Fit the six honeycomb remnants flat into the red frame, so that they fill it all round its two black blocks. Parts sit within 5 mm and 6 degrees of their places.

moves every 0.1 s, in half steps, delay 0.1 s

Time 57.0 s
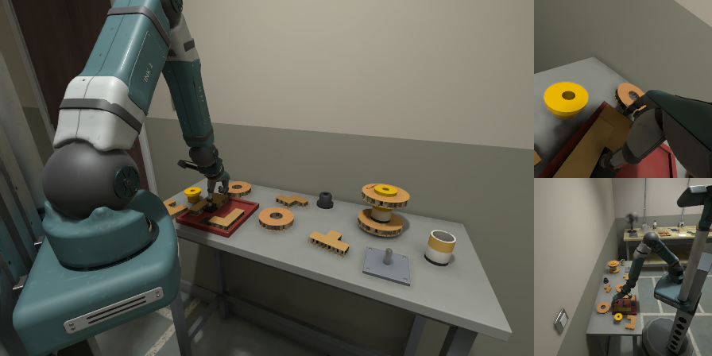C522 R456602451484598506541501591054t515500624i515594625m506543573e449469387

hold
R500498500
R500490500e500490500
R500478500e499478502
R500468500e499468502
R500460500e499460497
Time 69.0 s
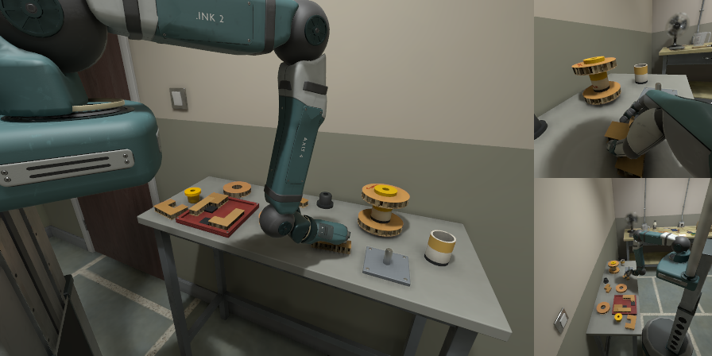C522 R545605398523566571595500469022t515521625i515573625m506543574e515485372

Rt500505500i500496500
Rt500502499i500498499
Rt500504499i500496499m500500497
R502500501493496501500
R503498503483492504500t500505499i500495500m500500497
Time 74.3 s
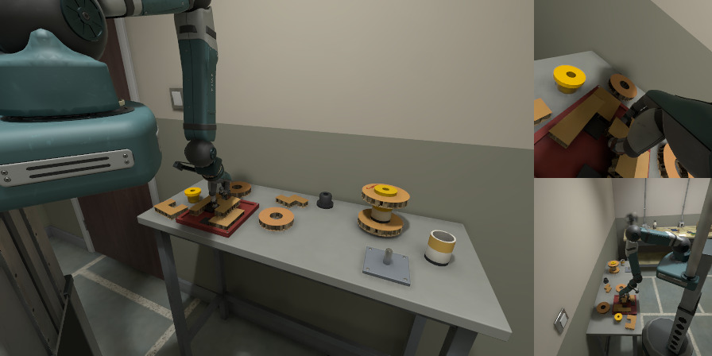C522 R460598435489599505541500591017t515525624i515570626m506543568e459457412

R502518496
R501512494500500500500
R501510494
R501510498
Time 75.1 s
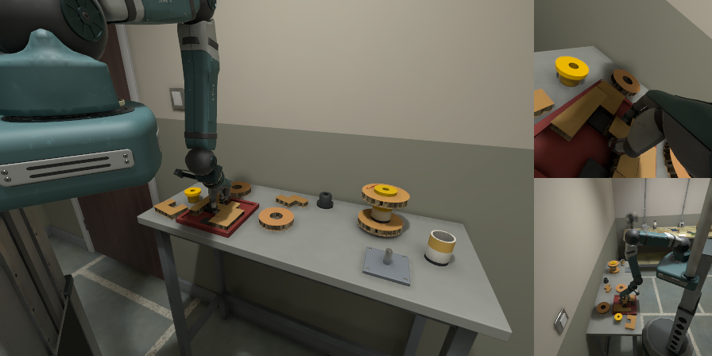C522 R460602434489599505541500591017t515525624i515570626m506543568e460463413

hold
hold
Rt500503500i501496499
Rt500501500i500499500
Rt500499500i500501500
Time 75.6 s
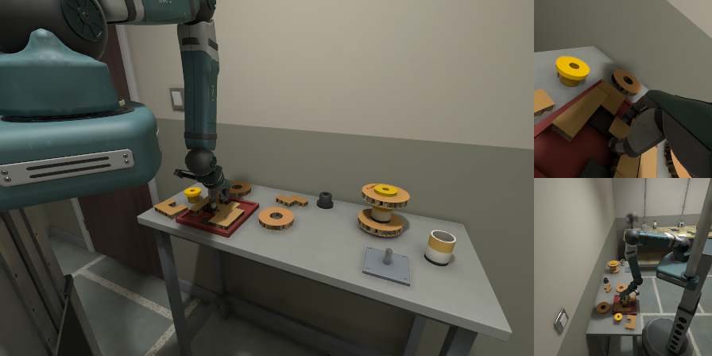C522 R460603434489599505541500591017t515525624i515570626m506543568e460463414

Rt500497500i500504500
Rt500495500i500505500
Rt500493500i500506500m500500503
Rm500500505
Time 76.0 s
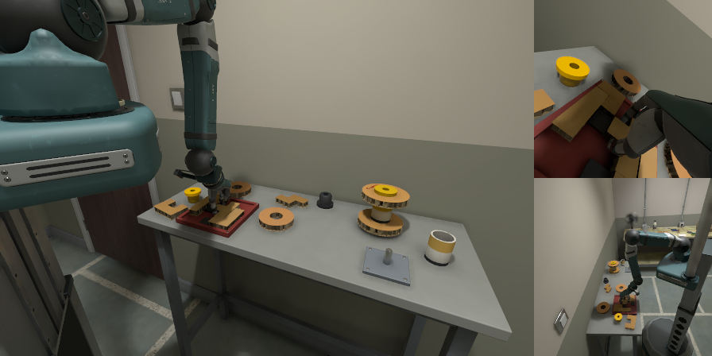C522 R460603434489599505541500591022t515522625i515574626m506543568e460463414

Ri500502500m500500505
hold
Rm500500502
R500496500
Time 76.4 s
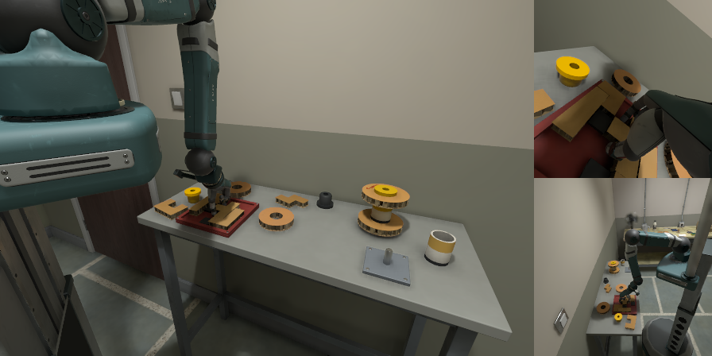C522 R460603434489599505541500591029t515517625i515577626m506543573e460463414

R500482500
R507466503503502499500
R538458514513508495500
R570458526523514492500t500495500i500505500
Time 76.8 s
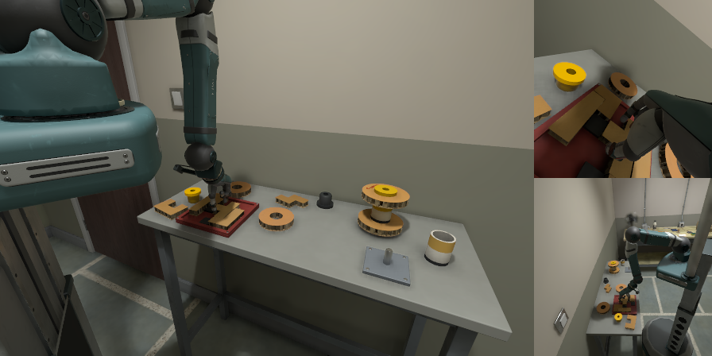C522 R461598435490599507542498591029t515516625i515577626m506543574e460460412

R597468533526520490500t500483500i500517500
R612478538524522489500
R619488536515522491500
R622496535507520494500
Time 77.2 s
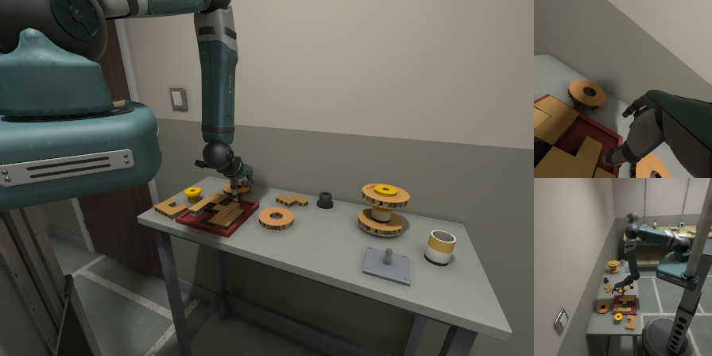C522 R483591443499597525554479582051t515502625i515593626m506543574e471458408

R625502534496520500500
R625506532484518506500
R619514532477516512500
R606522526474514515500
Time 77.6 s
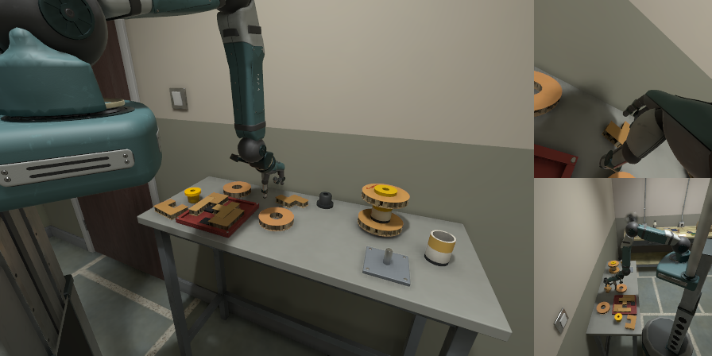C522 R509592451500598519565486575054t515499624i515594626m506543574e482459403

R573526516480508511500
R541524507489504506500
R518516499495502502500
R505506498
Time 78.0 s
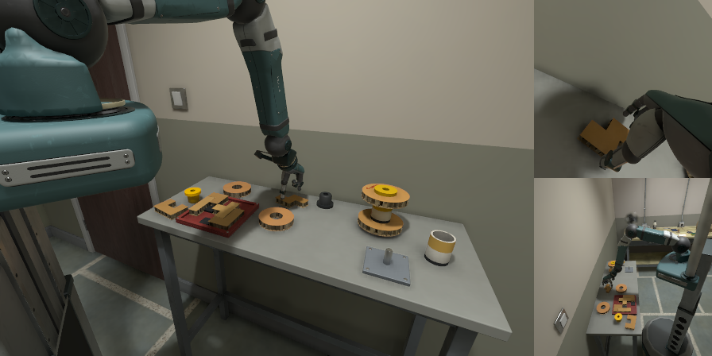C522 R522598454493600507570500572054t515499624i515594626m506543574e488464400

hold
hold
R500512500
R500524500
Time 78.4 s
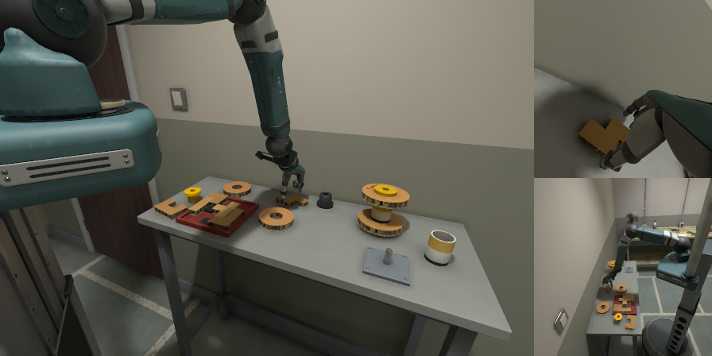C522 R522598453493600506570500572054t515499624i515594626m506543574e488465400

R500528500
R500524500t500504500i500497500
R500514500
Rt500504500i500497500
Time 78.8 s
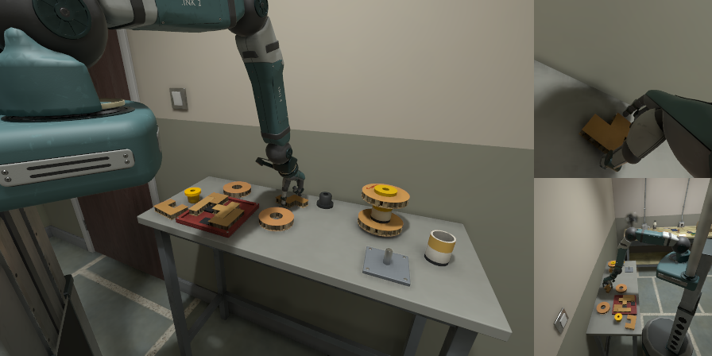C522 R522604453493600506570500572052t515501625i515593626m506543574e489469401

Rt500504500i500497500
R500500500t500504500i500497500
Rt500504500i500497500
Rt500504500i500497500
Rt500504500i500497500
Rt500502500i500498500
Rt501503500i501497500m500500497
R501500498502502501500t501504500i501496500
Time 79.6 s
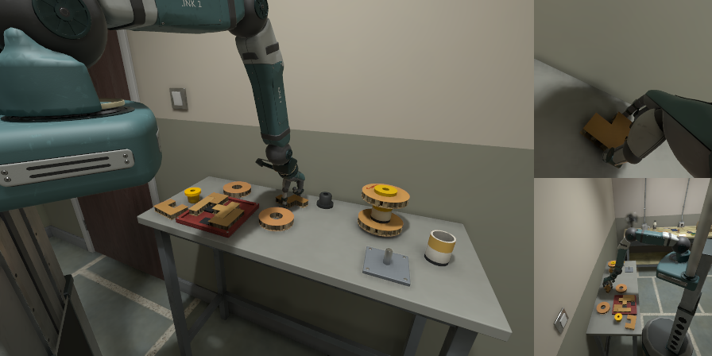C522 R522604454493600506570500572044t515507624i515588626m506543574e489470401

R501500498505510504500i500496500m500500497
R501500498509518510500t500505500m500500497
R502500496518530514500m500500497
R502502494523536517500
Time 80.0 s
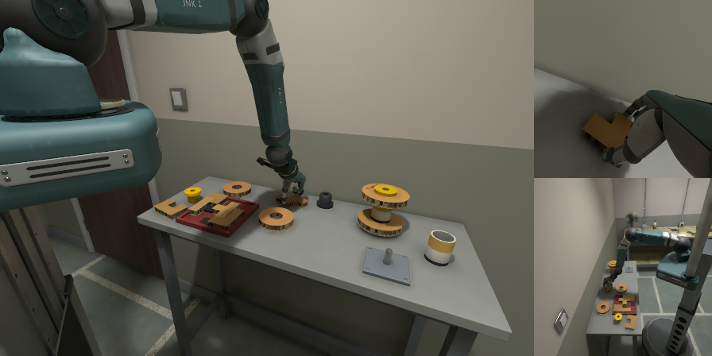C522 R522604454489599512576500565043t515507624i515588625m506543570e489470401

R502502494521532516500
R502498494517524512500
R502486496
R497470497
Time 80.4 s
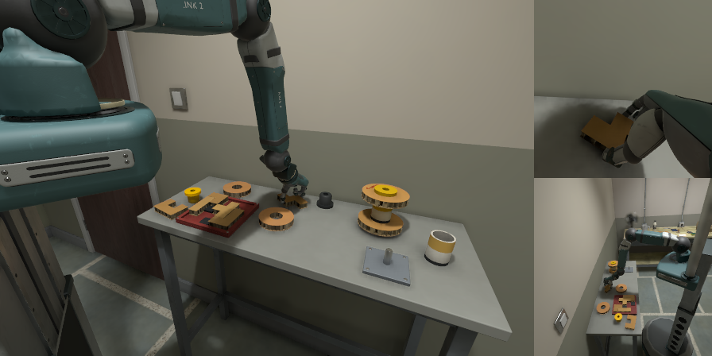C522 R522604453484594529588500547043t515507624i515588625m506543568e490471400

R485452495501498498500
R466444492502494496500
R433450484501486494500
R404464476501480494500
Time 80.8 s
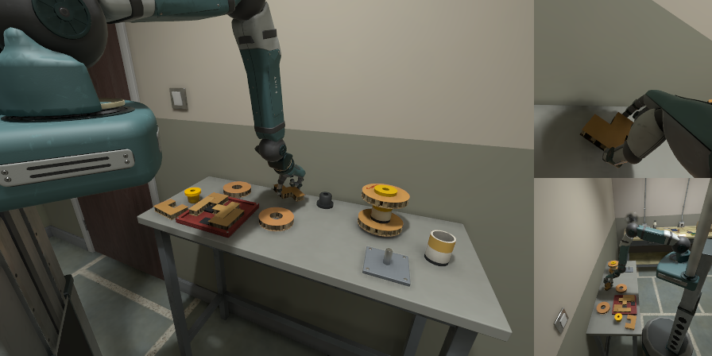C522 R517593452485594530587498550043t515507624i515588625m506543568e488462399

R388476471501478494500
R383484469500476496500
R383490469498474495500
R383494469497474497500
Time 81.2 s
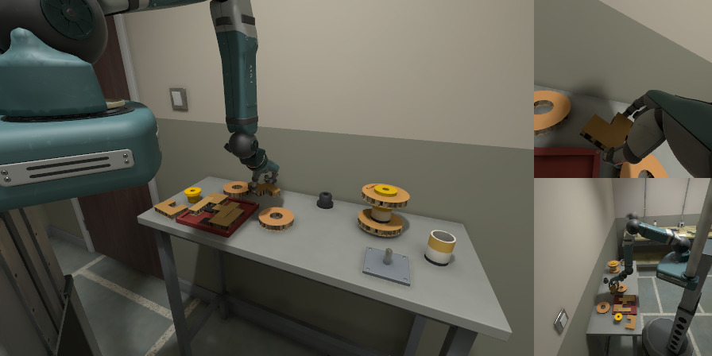C522 R494588445485595527577494563043t515507624i515588625m506543568e479454402

R382500465494472498500
R383502463493472497500
R385506459492470499500
R387510458492470499500
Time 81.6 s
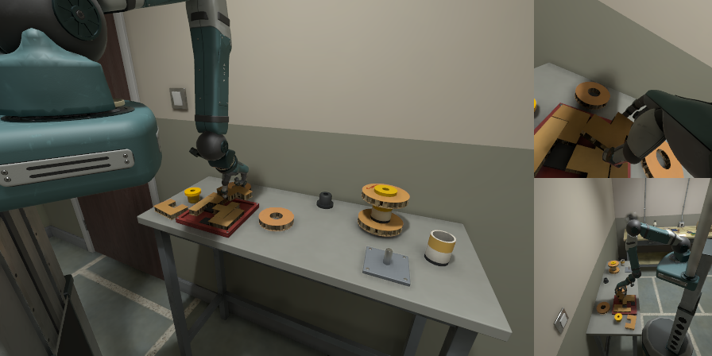C522 R470588437483597520562495578043t515507624i515588625m506543568e468452407

R396516457492470499500
R409522459492474499500
R437524470494482499500
R463522484496490500500
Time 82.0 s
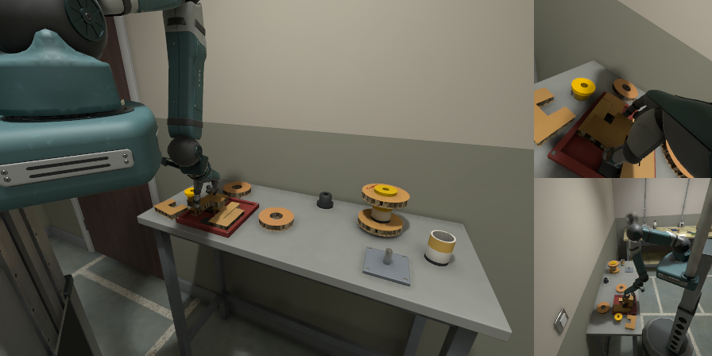C522 R450592427481598510545499589043t515507624i515588625m506543568e455455412

R483514495
R494506499500498500500
R498500499
hold
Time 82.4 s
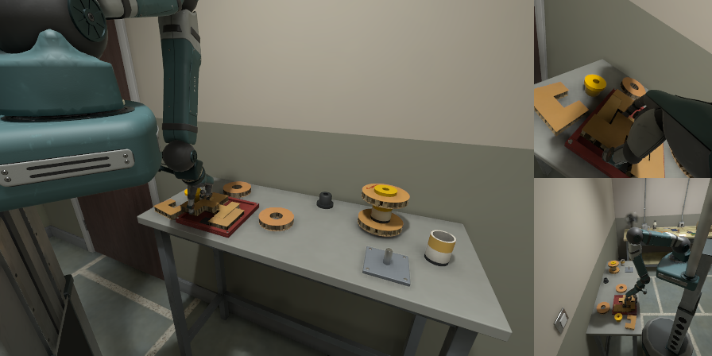C522 R446595426481598509542500591043t515507624i515588625m506543568e451458414

R500500500
R500504500
R499508497
R499510497
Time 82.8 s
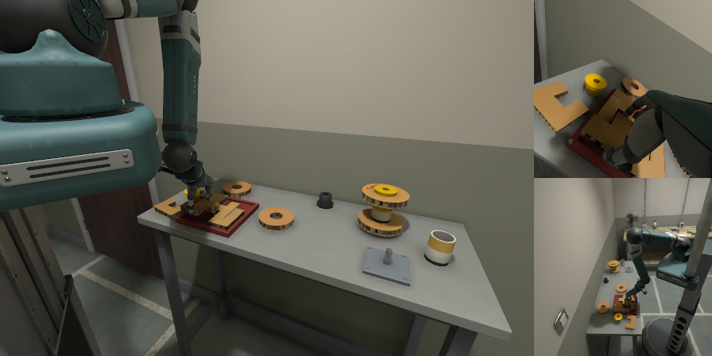C522 R446595426481598509542500591043t515507624i515588625m506543568e451458414

R500508500
R502510501
R500512500
R500512500
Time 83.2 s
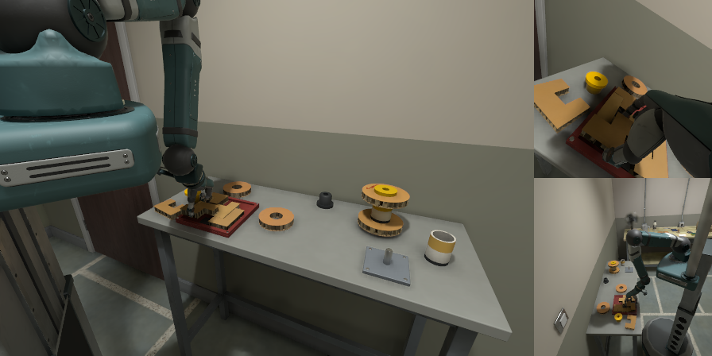C522 R446598426481598509542500591043t515507624i515588625m506543568e451461415

R500510500
R502508501
hold
hold
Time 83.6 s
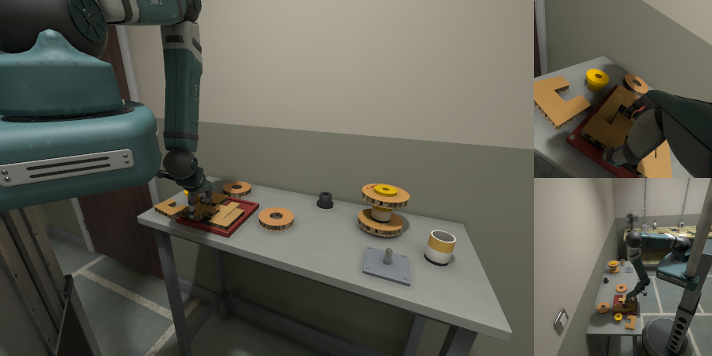C522 R446600426481598509542500591043t515507624i515588625m506543568e451463415

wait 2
R500502500
R500506500t499505500i501496500m500501499
R500508500
R500508500
R500510500
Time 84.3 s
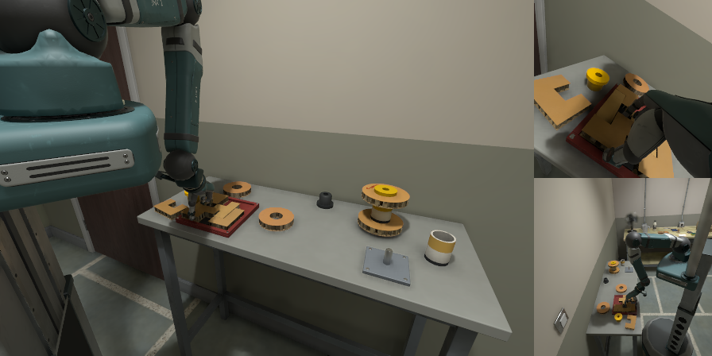C522 R446601426481598509542500591043t514508624i516588625m506544567e451465416

hold
R501504498
hold
hold
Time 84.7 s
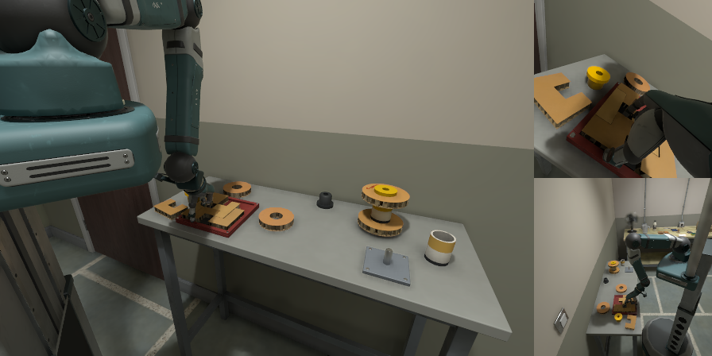C522 R446602426481598509542500591043t514508624i516588625m506544567e451466416

hold
R500502500500500500500t500502500i500498500
Rt500501500i500499500
Rt500498500i500502500
Rt500495500i500504500
Rt500492500i500506500m500500502
Rt501491500i500504500m500499504
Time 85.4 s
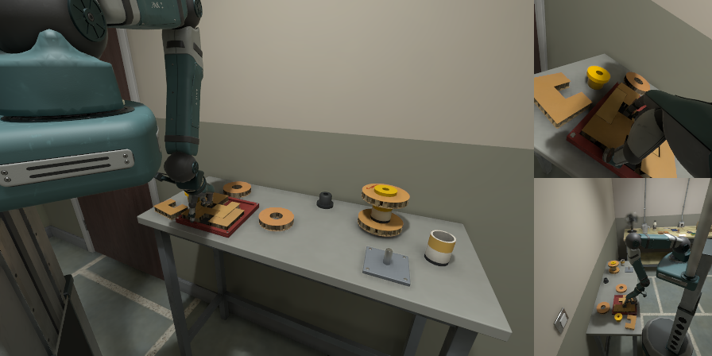C522 R446602426481598508542501591046t514507624i516590625m506544567e451466416

Rt501492500m500499505
Rt501498500m500500504
R500490500t500501500m500500503
R500474500i499500500
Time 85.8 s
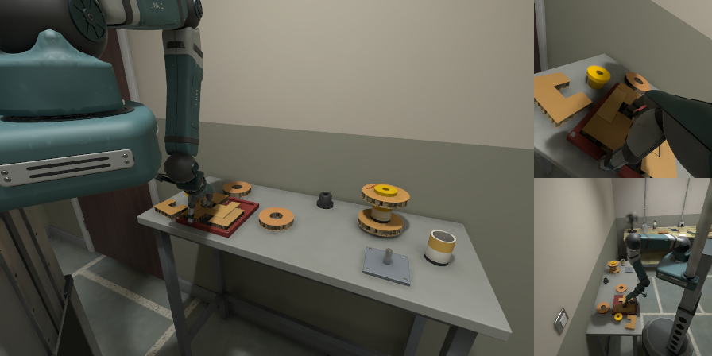C522 R446602426481598508542500591056t515497624i516594625m506543572e451466416

R488466519506504507500
R467468547514512517500
R438478554524518530500
R408492537530520541500
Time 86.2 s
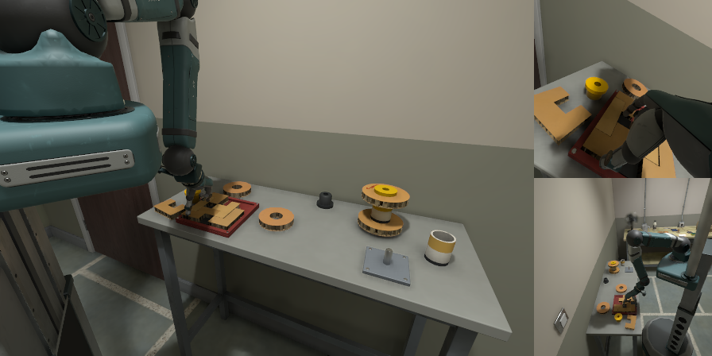C522 R443596431476596514545498589054t515499624i515594625m506543574e448461415

R394504513531516548500t500512500i500488500
R397512497527512549500
R421518492519508541500t500511500i500489500
R450522494512504527500t500503500
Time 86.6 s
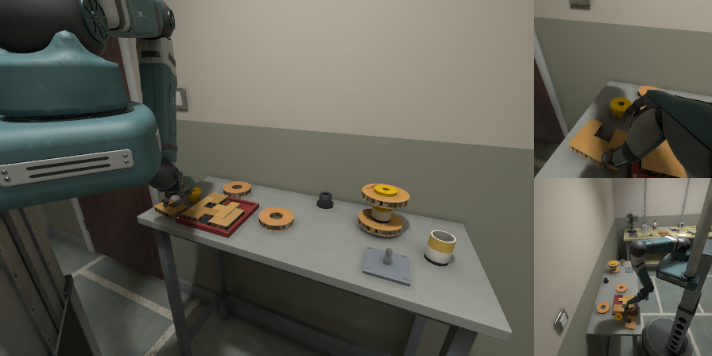C522 R422595437450578537557497582042t515508625i515585625m506543574e432473418

R477518499507502514500t500503500i500495500
R491508501t500503500
hold
Rt500499500
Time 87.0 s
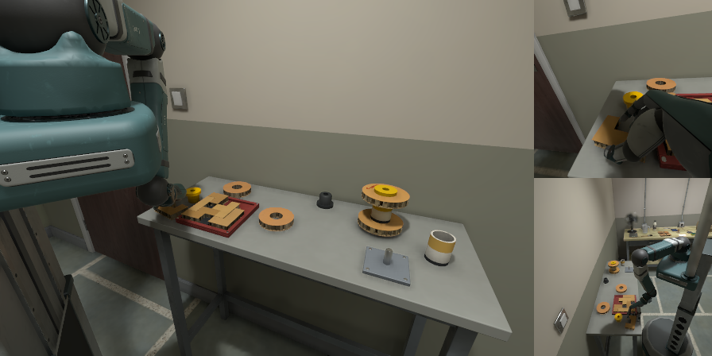C522 R415599436441569543559500581033t515513625i515579625m506543574e427482418

Rt501503500i501495500m500500499
R500508500t500501500i500498500m500500501
R500520500t500505500i500496500m500500498
R501528498t500501500i500503500m500500501
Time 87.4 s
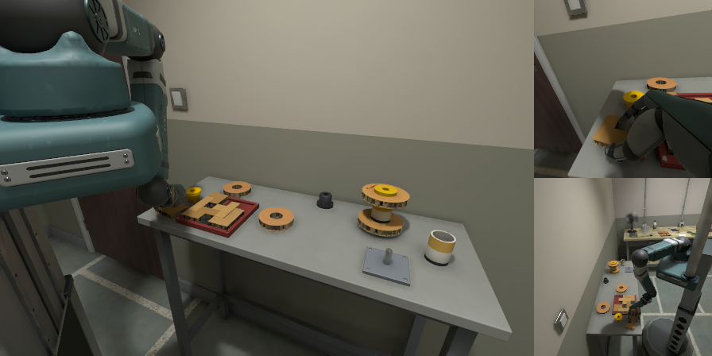C522 R415600436441569543559500581030t515515625i515575625m506543574e427482418

R501528498
R500520500t500505500i500495500
R500510500i500495500
Rt500505500i500495500
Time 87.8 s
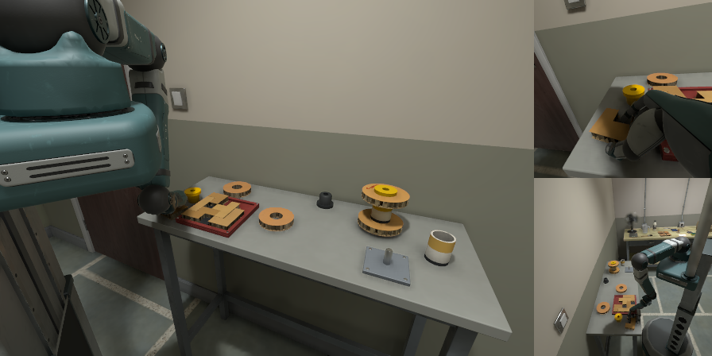C522 R415605436441569543559500581025t515518625i515574626m506543574e426488418

Rt500505500i500495500
Rt500504500i500495500
Rt500504500i500495500
Rt500502499i500498499
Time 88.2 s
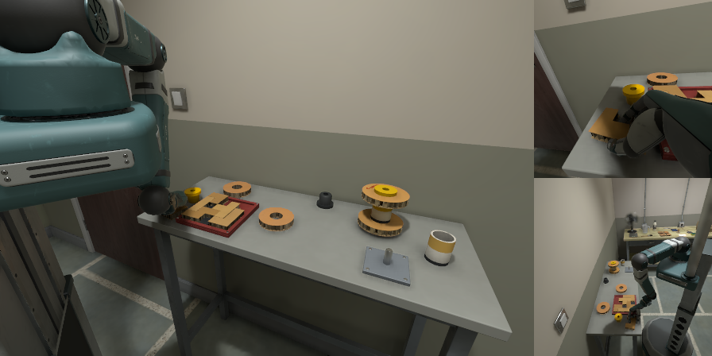C522 R415605436441569543559500581018t515523625i515569626m506543574e427488418

Rt500505499i500495499m500500498
R500498500497498497500m500500497
R499498502493494491500t500505499m500500497
R498496504486488481500i501495499m500500497
R498496506482480471500m500500497
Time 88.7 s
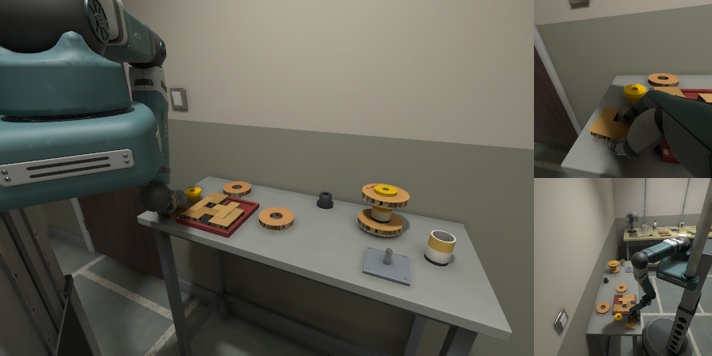C522 R415605436444573538556500583018t515523624i515569626m506543571e427486419

R496496505482472466500m500500497
R496494505483470464500
R496494505485468465500
R496496505486466466500
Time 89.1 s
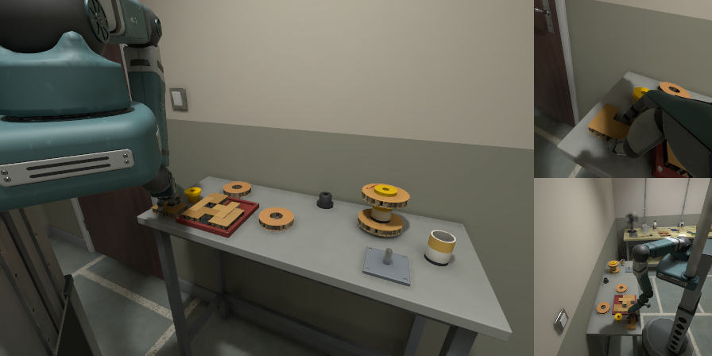C522 R415605437458589518538499592018t515523624i515568625m506543568e426474418

R494498504490464467500
R494498504494462469500
R495498502496462470500
R495498502497460471500
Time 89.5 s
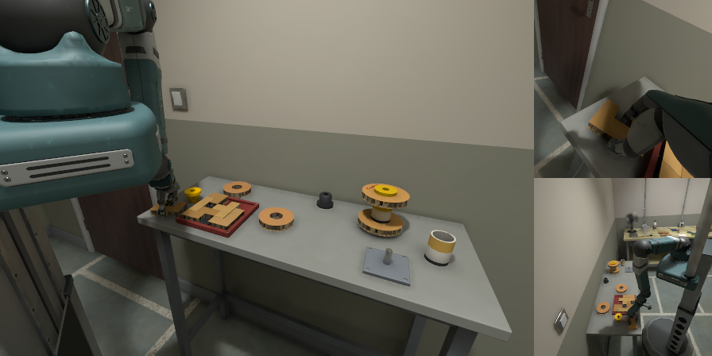C522 R414605437478598503511500599018t515523624i515568625m506543568e425467416

R494498499499460471500
R494498499503460473500
R496500500504464476500
R496500498503472482500
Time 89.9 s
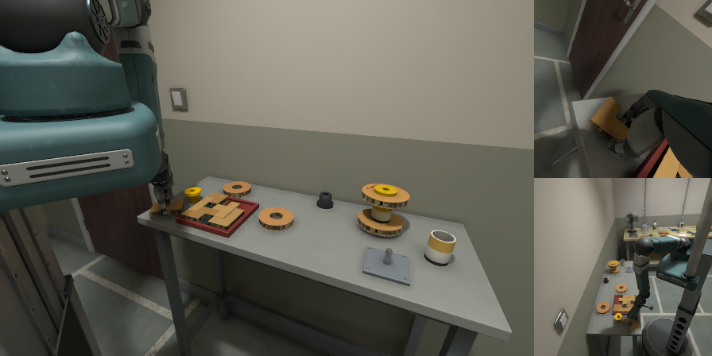C522 R414604437499600500482500598018t515523624i515568625m506543568e423464415

R496492498502484490500
R498476499502494496500
R502454501499496497500
R506432501496494494500
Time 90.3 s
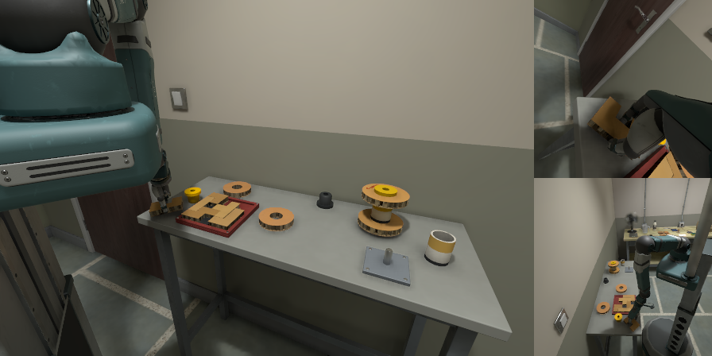C522 R414601437506600502471500596018t515523624i515568625m506543568e422461414

R514420502492484483500
R528420506484466471500
R540430509477454462500
R548446510473446462500
